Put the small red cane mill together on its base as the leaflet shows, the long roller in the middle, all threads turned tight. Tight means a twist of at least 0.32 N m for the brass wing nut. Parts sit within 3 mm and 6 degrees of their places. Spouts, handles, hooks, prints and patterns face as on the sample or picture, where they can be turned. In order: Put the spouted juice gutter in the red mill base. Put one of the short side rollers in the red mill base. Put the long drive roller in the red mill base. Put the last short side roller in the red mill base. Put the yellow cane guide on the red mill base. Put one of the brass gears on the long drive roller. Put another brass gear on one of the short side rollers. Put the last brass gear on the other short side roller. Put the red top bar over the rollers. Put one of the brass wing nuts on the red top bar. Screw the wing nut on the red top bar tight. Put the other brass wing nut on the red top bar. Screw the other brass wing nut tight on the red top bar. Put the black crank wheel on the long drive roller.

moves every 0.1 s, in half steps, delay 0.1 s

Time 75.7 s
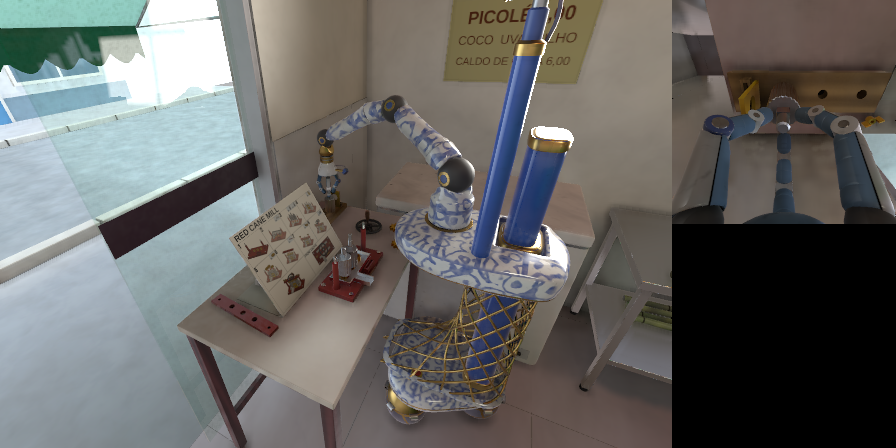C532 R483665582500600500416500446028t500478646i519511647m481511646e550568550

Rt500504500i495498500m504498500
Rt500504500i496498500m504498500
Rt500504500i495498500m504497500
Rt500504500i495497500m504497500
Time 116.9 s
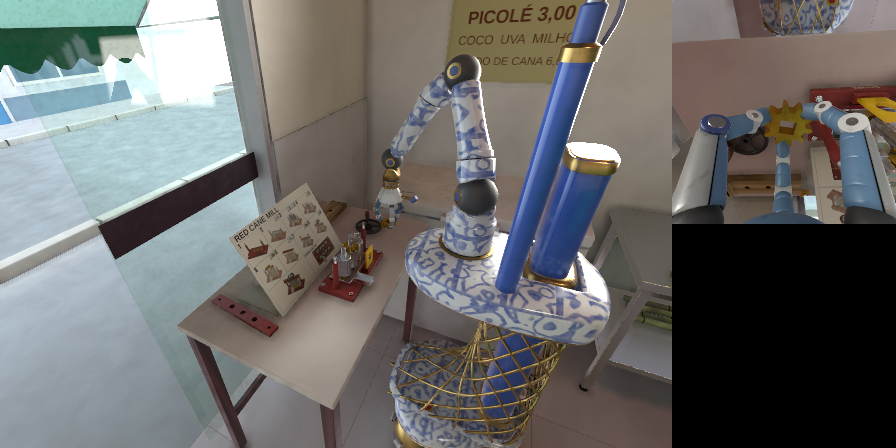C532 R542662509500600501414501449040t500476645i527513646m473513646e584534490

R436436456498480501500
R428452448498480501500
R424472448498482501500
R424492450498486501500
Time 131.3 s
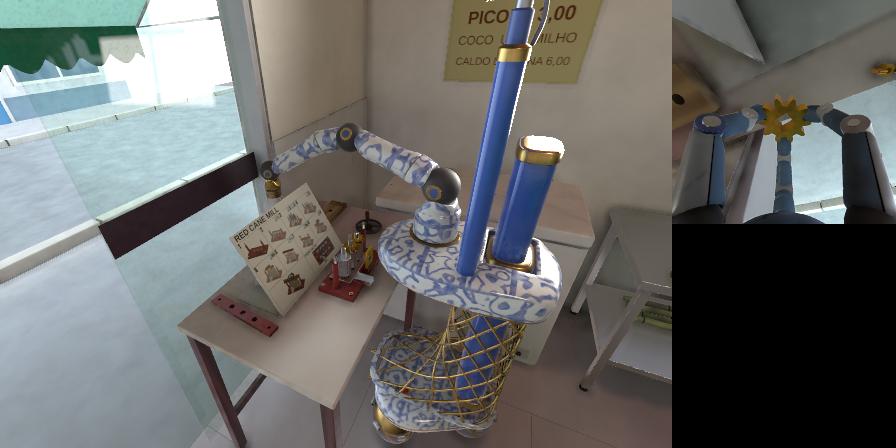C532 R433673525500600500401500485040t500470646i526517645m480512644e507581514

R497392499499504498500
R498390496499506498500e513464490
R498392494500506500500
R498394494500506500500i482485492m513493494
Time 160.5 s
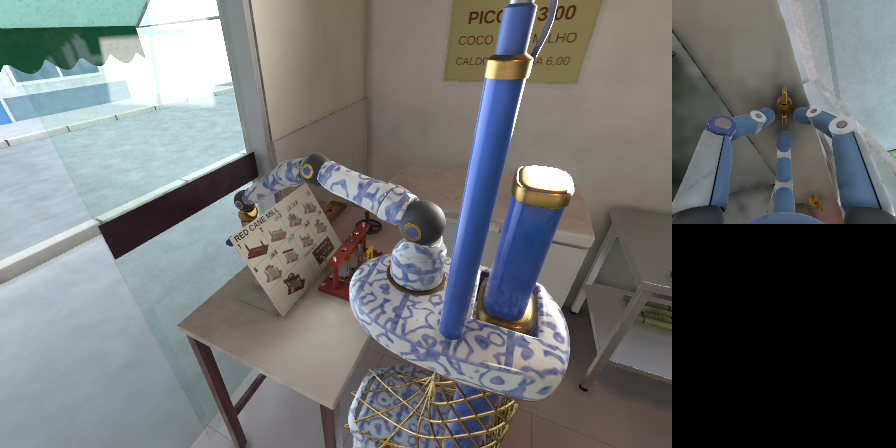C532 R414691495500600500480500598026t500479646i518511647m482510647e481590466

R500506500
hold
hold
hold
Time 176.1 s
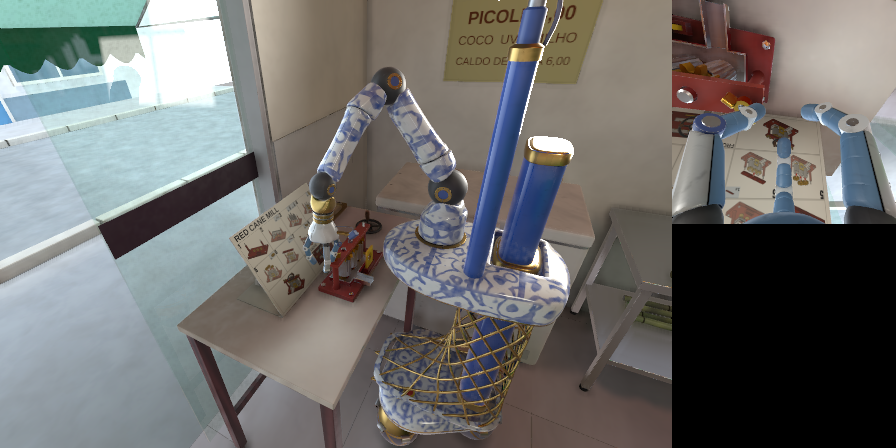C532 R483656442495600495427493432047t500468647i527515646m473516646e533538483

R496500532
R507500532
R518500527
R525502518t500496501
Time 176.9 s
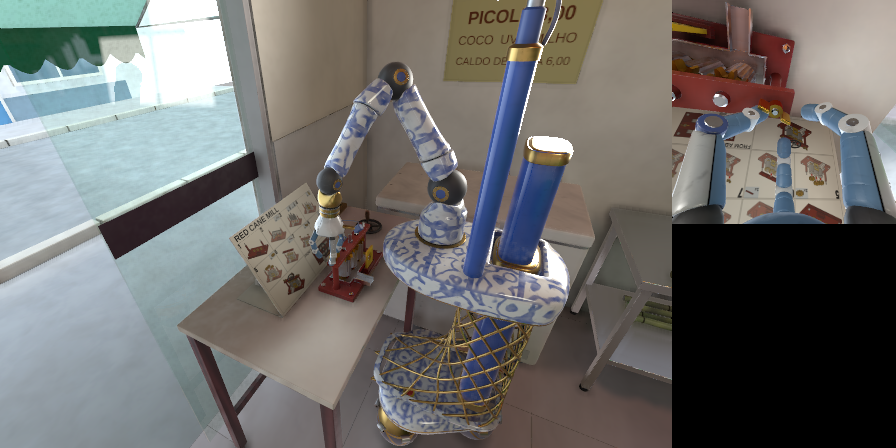C532 R488656449494600495427492432045t500471646i527515646m473516646e538536486

R511500469t500496501
R499500468
R488500471t500499500
R479498476t500502499
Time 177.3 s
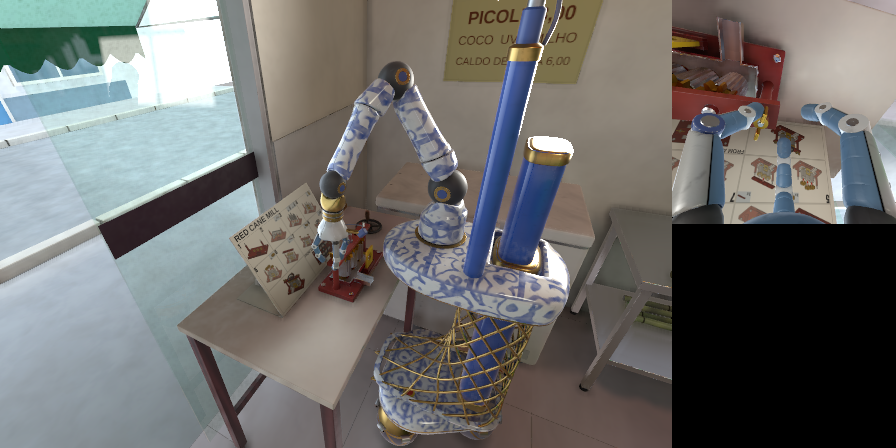C532 R490656443495600495427493432049t500465648i527515646m473516646e538535483

R472498486
R468500496t500505499
R468500507t500507499
R472500521t500507499
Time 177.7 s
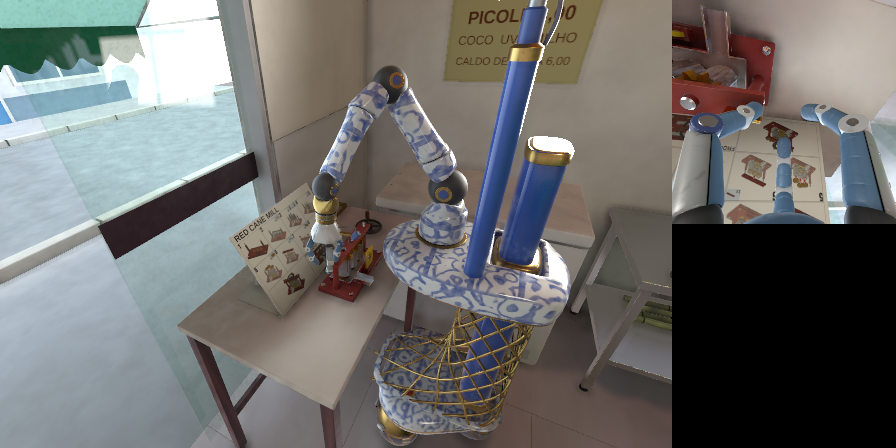C532 R485656441495600495427493432048t500465647i527515646m473516646e534537482

R482500529
R493500531e503504523
R504500531t500499500
R516502528t500497501
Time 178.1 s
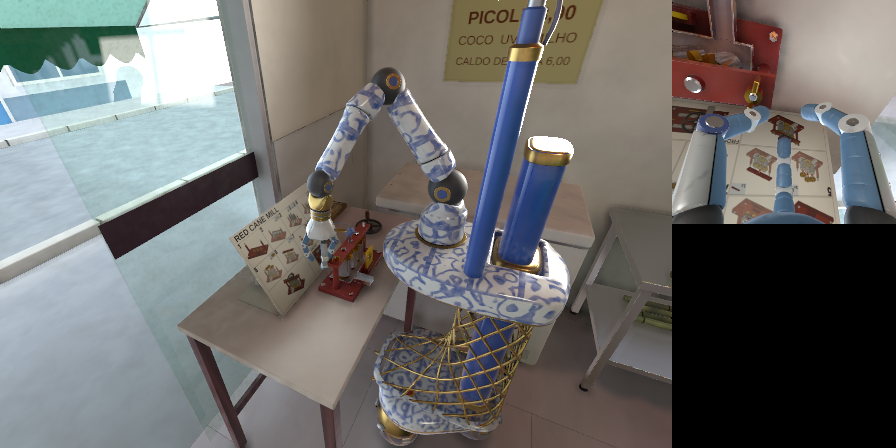C532 R481656446495600495427493432043t500473646i527515646m473516646e533539485

R525502518t500496501
R529500507t500495501
R530500498t500494501
R528500488
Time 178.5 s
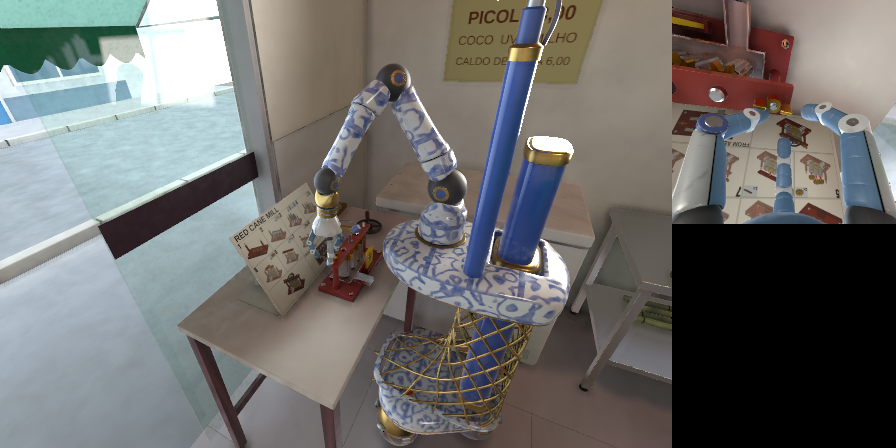C532 R486656450494600495427492432044t500471646i527515646m473516646e537537487

R519502488501488497500t500495501
R504504500505468496500
R489504511507458495500t500497501
R484504509507456495500t500501500
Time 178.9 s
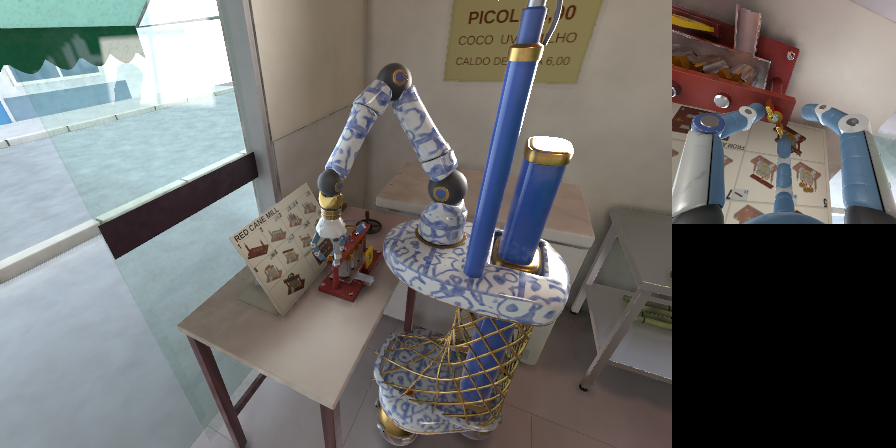C532 R489657449497600496438495421048t500466647i527515646m473516646e537536486

R486504504505468496500t500502500
R492502501504484498500
hold
Rt500501499
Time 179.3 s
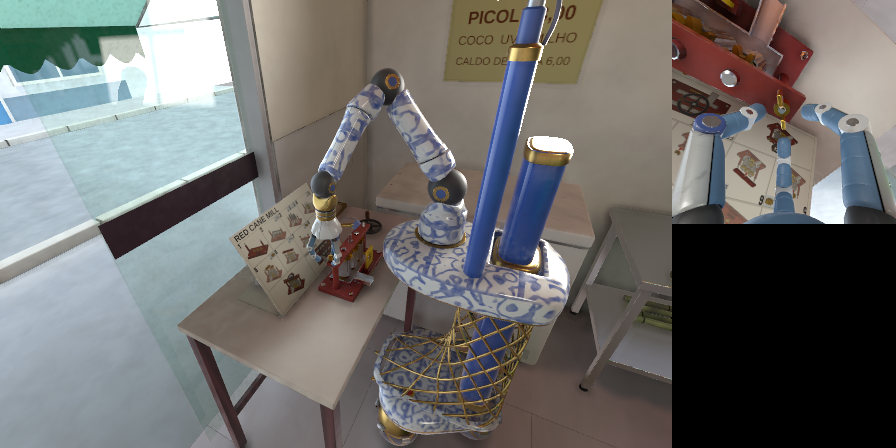C532 R487658450500600499455499411047t500468647i527515646m473516646e533540489

hold
R500500500500498500500t500506500i495498500m504498500
R498500501500494500500t500511500i491495500m509495500
R496500502500494500500t500503499i494497498m505497498
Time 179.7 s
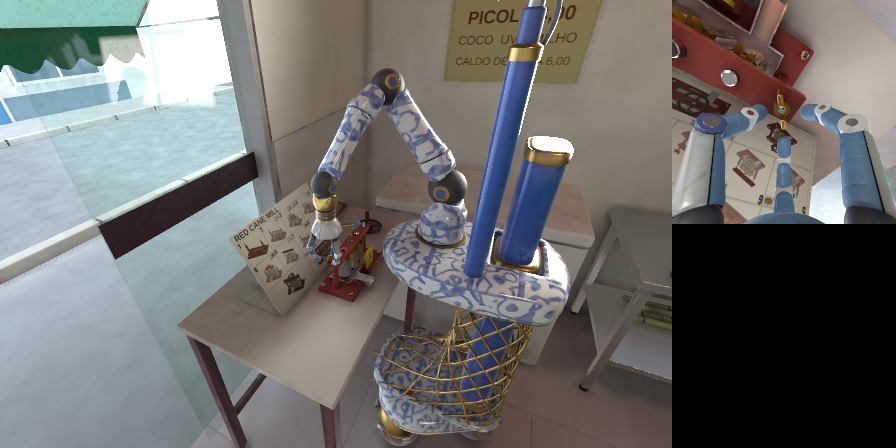C532 R487658450500600499456499410042t500472646i525514646m474515646e533540489

Rt500514494i480488491m520488491
Rt500503500i498499500m502499500
Rt500501502i501500503m499500503
Rt500496503i506503504m494504504
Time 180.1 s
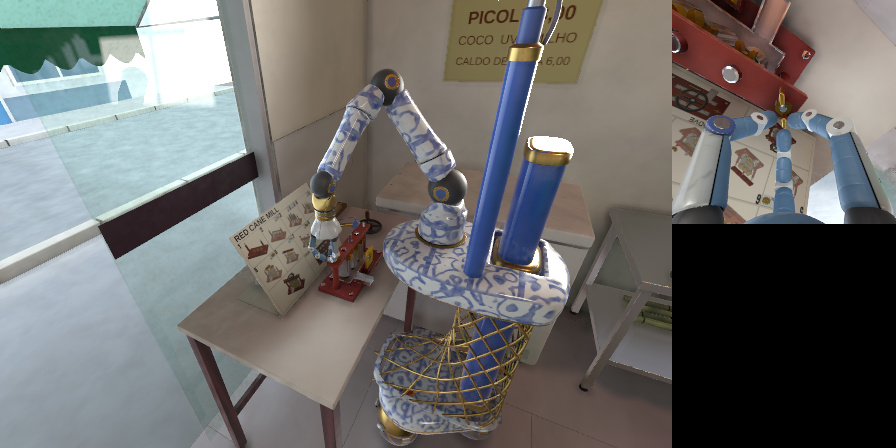C532 R486658450500600499458499409017t500482644i513508643m486508643e533540489

Rt500510495i486492492m514492493
Rt500501500i501501500m500500501
R501500502500512500500
R502500506500534500500t500494503
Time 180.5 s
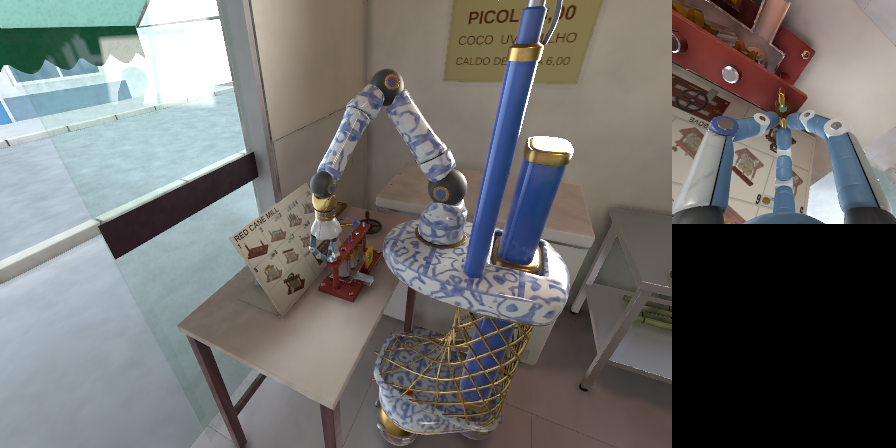C532 R486658450500600499457499410013t500484644i512507644m488507644e533540489

R506500508500558500500t500496501i505503502m495503501
R508500510500578500500
R511500511499592498500
R512500508499602498500e513486475
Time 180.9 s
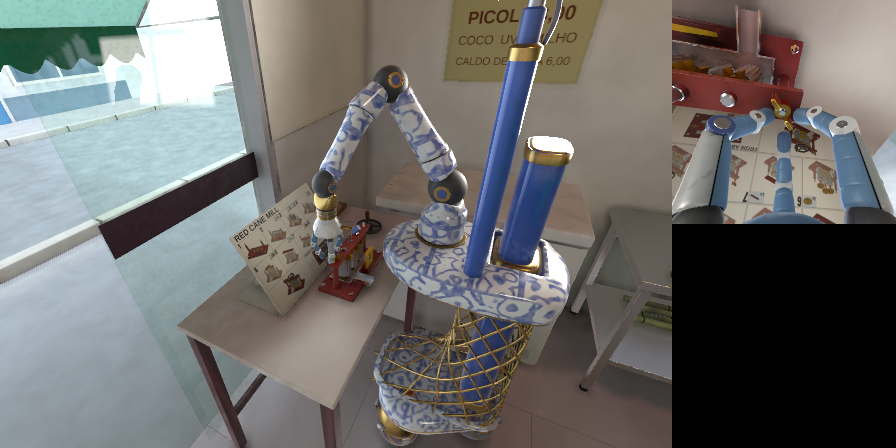C532 R487658452500600500420500440027t500478646i518511646m482511646e535538485

R513500505500606500500e514486472
R512500504500608500500
R512498504500608500500
R512498502500608500500t500499501
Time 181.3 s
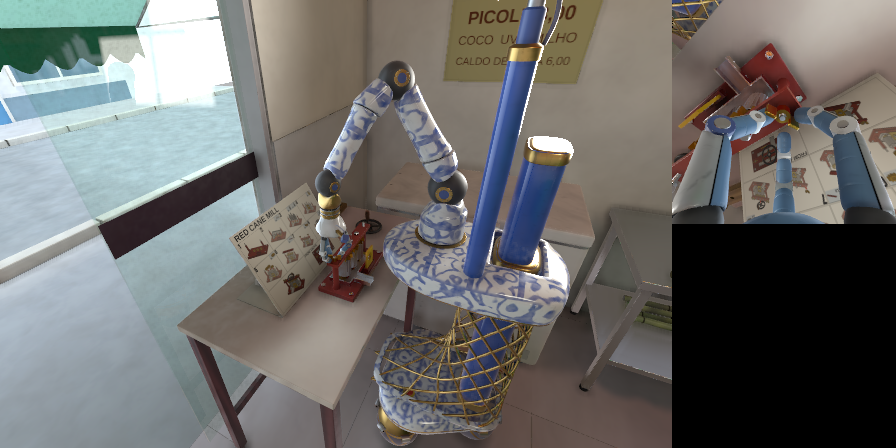C532 R490658453500600499401500514028t500479646i519511647m481511646e538535479

R512500497500608500500
R510500494500608500500
R510498494500608500500t500498501
R508498492500606500500t500497501
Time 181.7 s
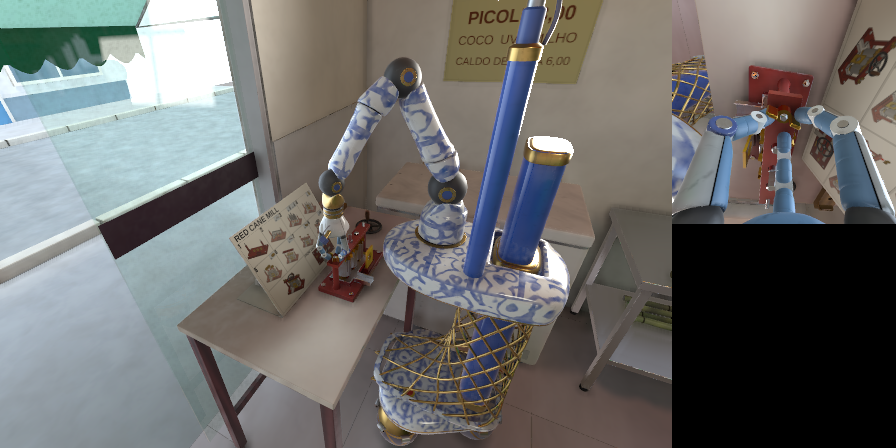C532 R493658453500600500442500581027t500480646i520511647m481511646e540532473

R507500491500604500500
R506500489500602500500t500497501
R504498490500594500500i497499499
R500498489500586500500t500497501
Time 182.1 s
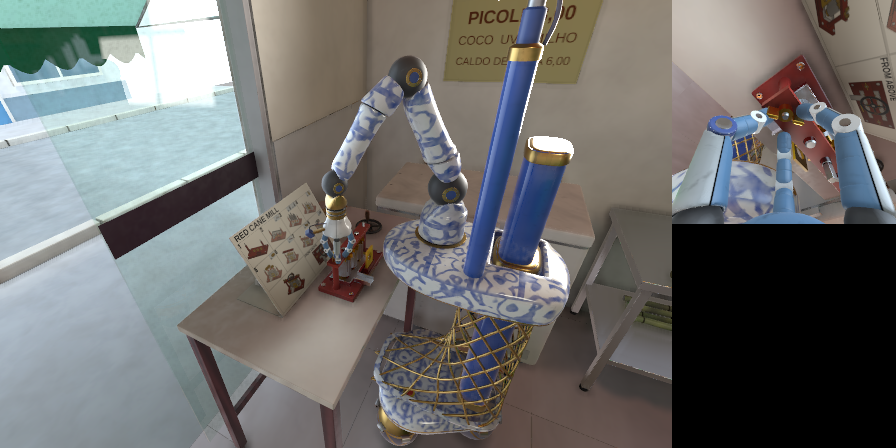C532 R495658452500600500514500599031t500479647i526510648m481511646e542531467

R494500492498574501500i489499498
R492500492498566501500t500496500i484502497
R490500496498556501500t500495501i481503497e497502497
R488500498498546501500i477504496
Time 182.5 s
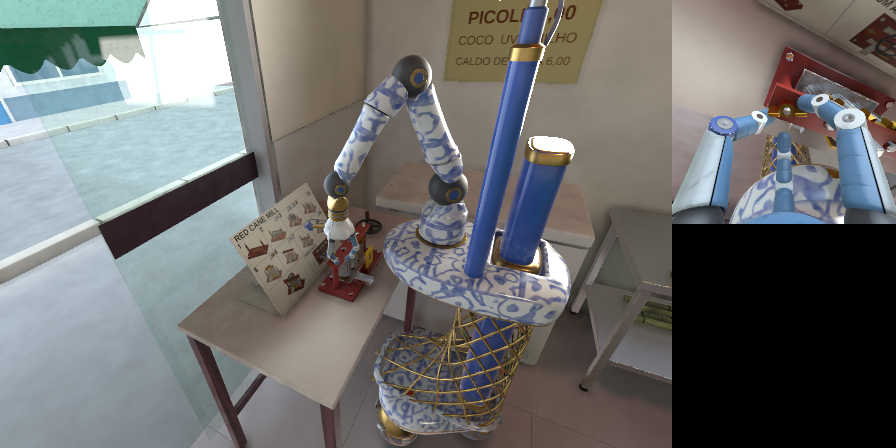C532 R496658450500600500561500580035t500481646i534506648m481511646e543531463

R489500500498532501500t500494501i474505495
Rt500493501i471505494
R489500505497508499500i467506493
Rt500491502i465506492
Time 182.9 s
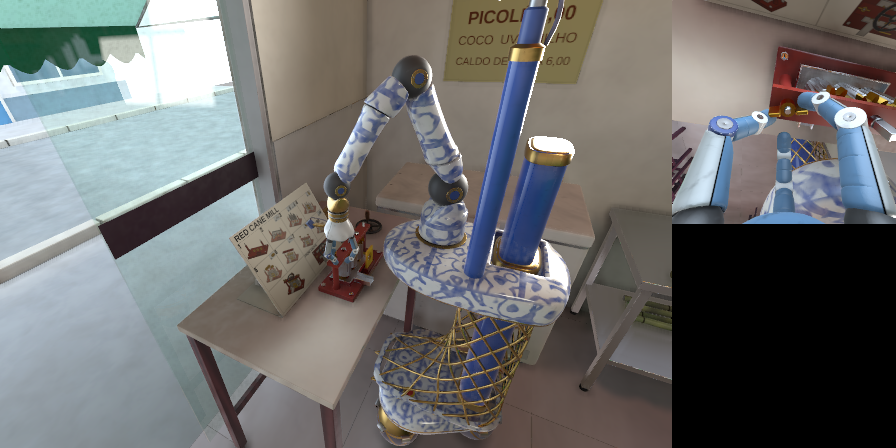C532 R496658449500600501572500569035t500481646i536505648m481511646e543531462

Rt500491502i462507491
Rt500490502i461506490
Ri460506488
Ri459506487
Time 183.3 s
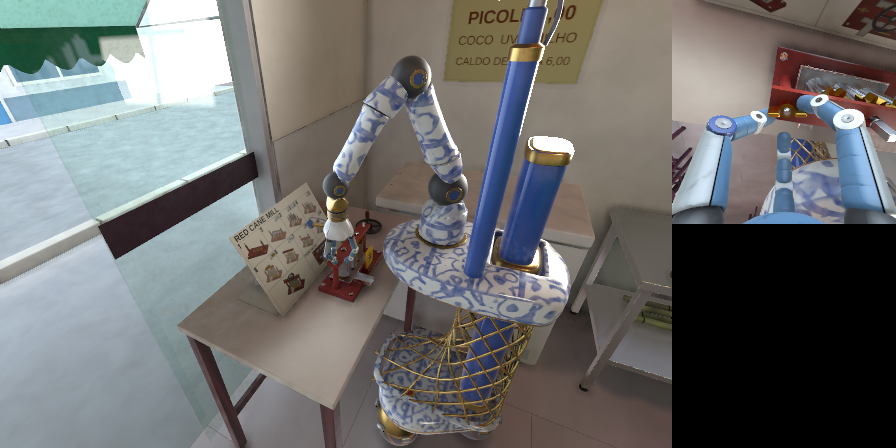C532 R495658449500600501572499569034t500480646i532506648m481511646e543531462

Rt500491502i458506486
R491498504498500501500t500484502i462509486m496502500
R492498506498490501500t500483502i461509486
R492496508496472502500t500482502i461509485m496502500
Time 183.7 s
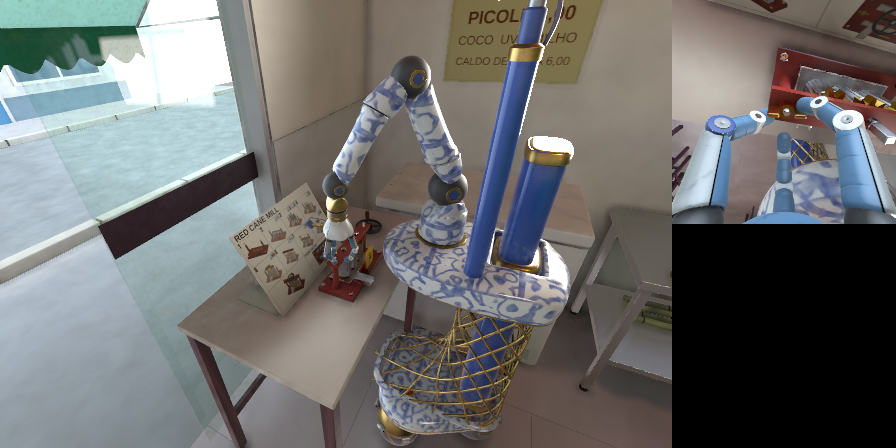C532 R495658449500600501570499572034t500479645i530507648m480512646e543531462

R492492508496450502500t500482503i461510485
R492488508498440501500t500482503i463509484
R498480505500442500500i468508485
R501474502500452500500i473507485
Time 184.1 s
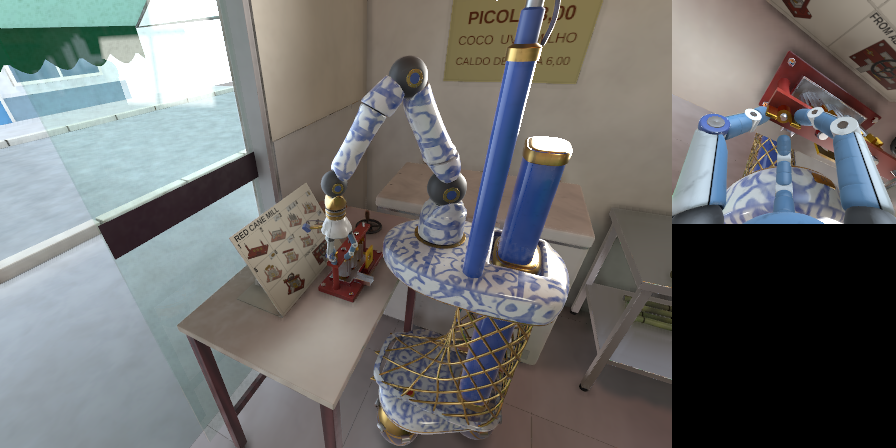C532 R494658451500600500538500592036t500470646i516514646m477513646e543531465

R506470504500464500500t500502500i477505486
R508472503500474500500t500511499i481502487
R505480502500480500500t500512499i496498497
R498492501502488499500i520497510
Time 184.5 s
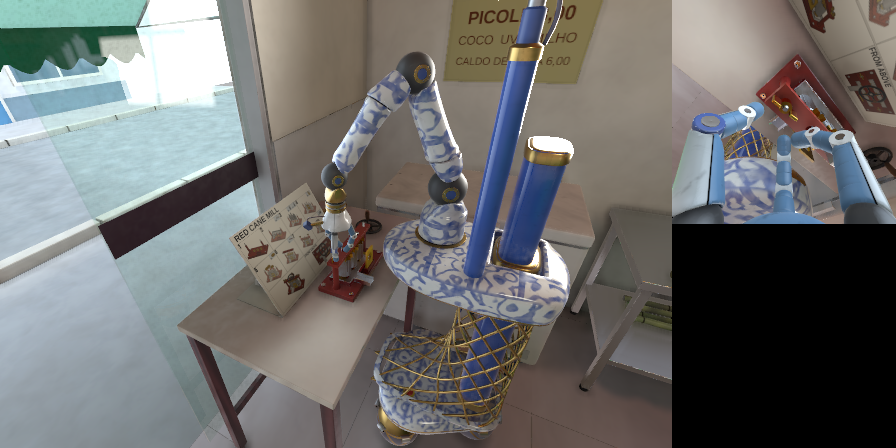C532 R494652452500600499514501599038t500468647i494520633m477513646e547529466

Ri525496512
R500498500500498500500i522497509
Ri513497504
Ri507497502
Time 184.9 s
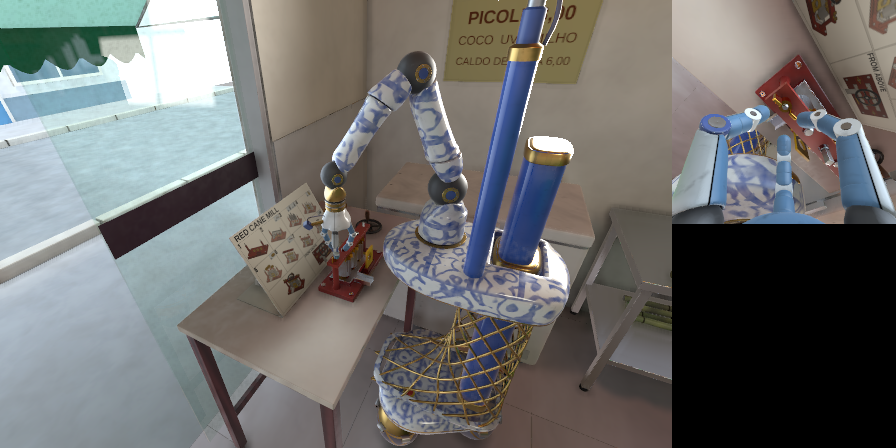C532 R494652452500600500510500599037t500472647i518516645m477513646e547529467

R497496503t500506500i499495501m504498500
R493486509
R485478521t500506499i496497500m504498500
R473476535t500505500i495497500m504498500
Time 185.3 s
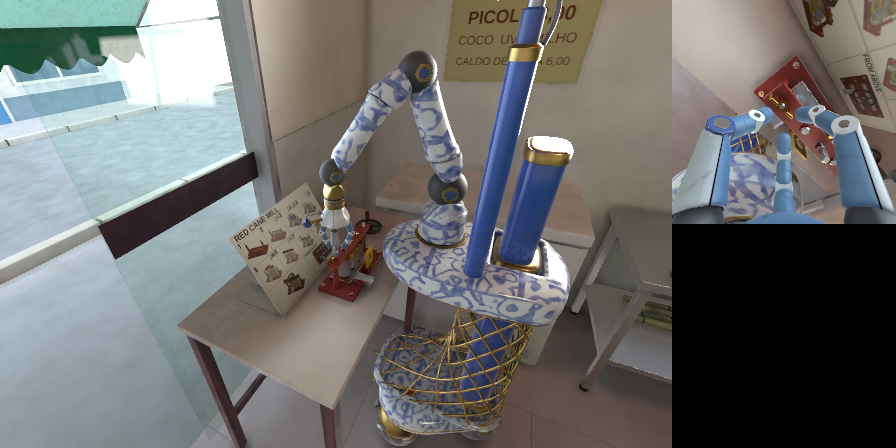C532 R493650453500600499510501599030t500478647i520512647m480512646e548529467

R460472549t500504500m504498500
R446468562t500501500i498499500m501499500
R439462571t500507497i491495496m509495496
R434456575t500501500i499500500m502499500
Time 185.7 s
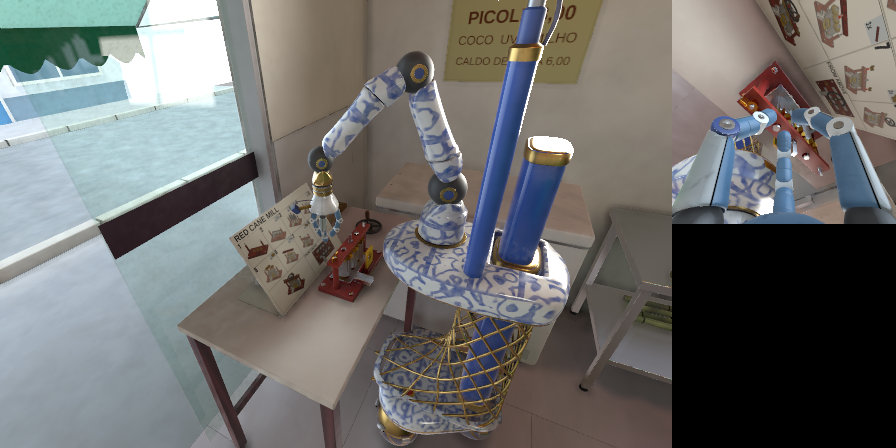C532 R483643464500600499510501600022t500481647i516509647m483510646e547529470

R435448573
R440444569t500497501
R442438568
R447436566i501500500e479514528
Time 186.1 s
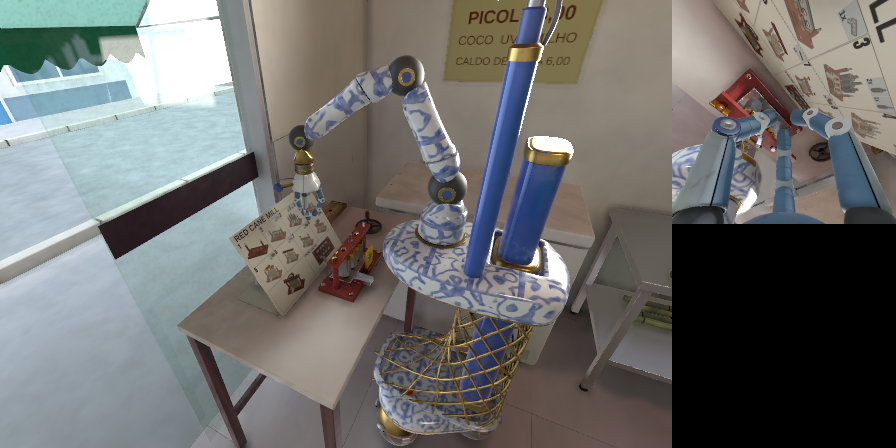C532 R469632480500600499510501600019t500482646i515509647m485509646e542531475

R451432568
R454434571
R457442579
R462456585
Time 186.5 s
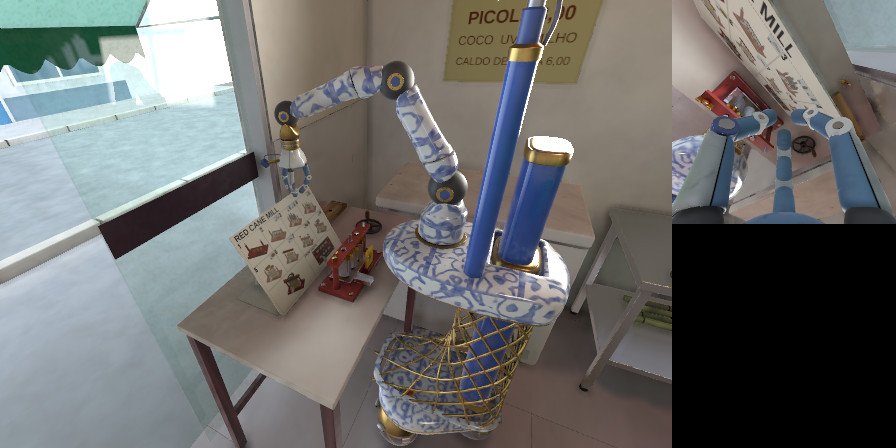C532 R459618495500600499510501600019t500482646i515509647m485509646e538535481

R466474590500498500500
R470498593500492500500
R473522596502482499500
R476544593503472501500
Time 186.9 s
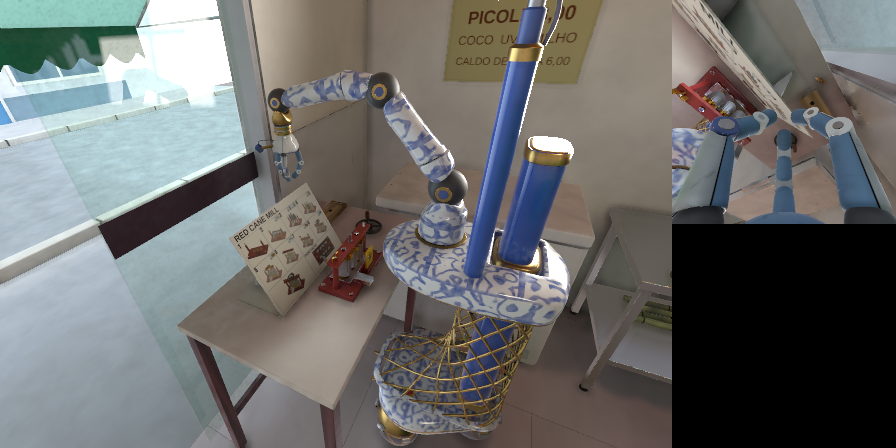C532 R452614515500600499505501600019t500482646i515509647m485509646e530542489

R479560585501462502500
R481572578501454502500
R485582572501450502500
R485588563503448501500
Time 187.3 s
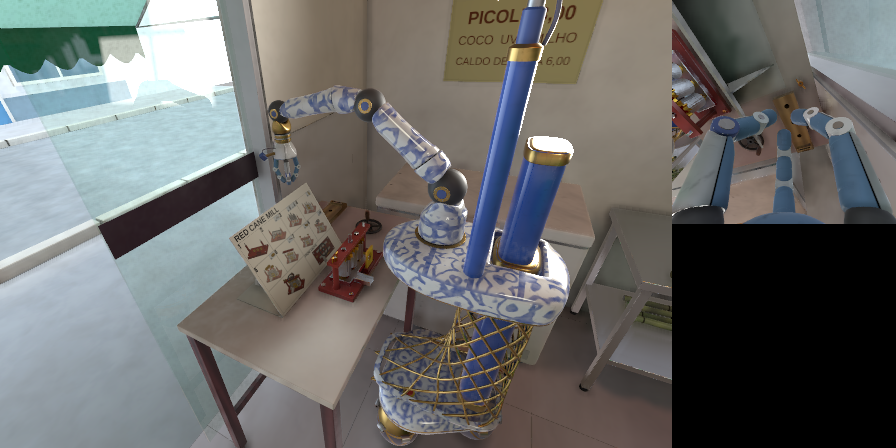C532 R447628532500600499476501597019t500482646i515509647m485509646e522554500

R488592553503446501500
R489596546501444502500
R491600541501446502500
R492600534501450502500
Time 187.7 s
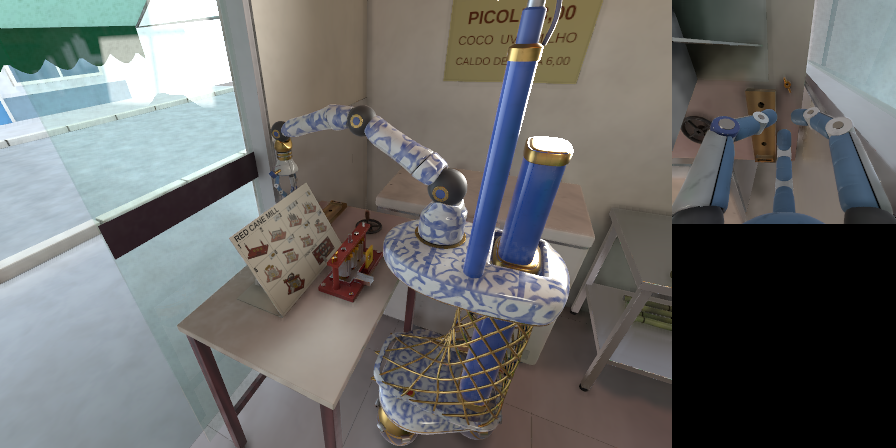C532 R445648544500600499440501580019t500482646i515509647m485509646e517567509

R493602525502454499500
R494600518502462499500
R496586510501472502500
R497570508501482502500
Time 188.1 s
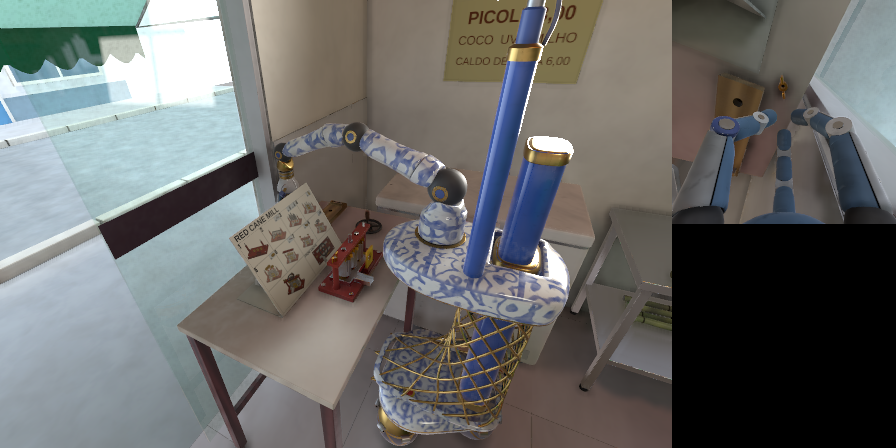C532 R443670549501600500418501557019t500482646i515509647m485509646e513581514

R498550505501488502500
R499536503501492502500
R501522502500494500500
R501516502500496500500
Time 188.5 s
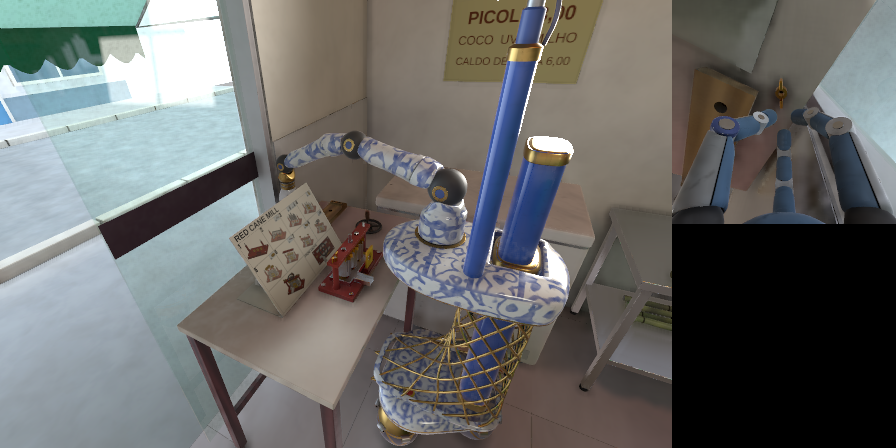C532 R443680550500600500413500550019t500482646i515509647m485509646e512589516

hold
R500502500
hold
hold
hold
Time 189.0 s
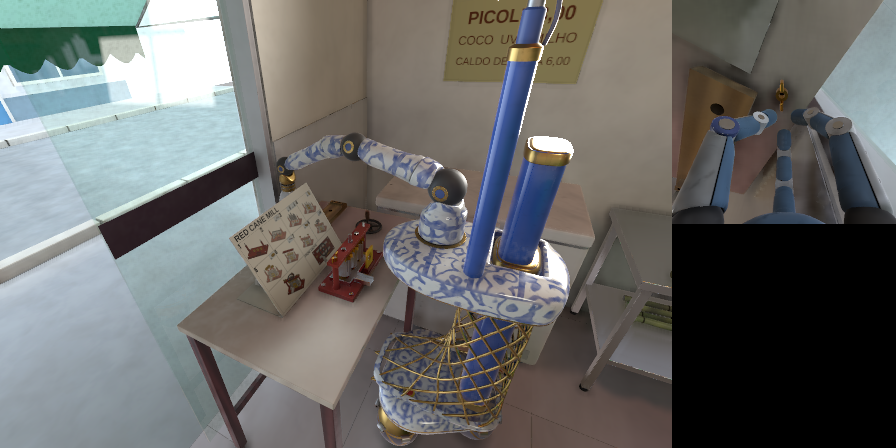C532 R443682550500600500413500549019t500482646i515509647m485509646e511590516

hold
R501508502i499500500
R502518504500502500500t500508497i489494495m510494495
R502528504t500502500i498499500m501499500
R503532501500502500500t500506498i493496497m507496497
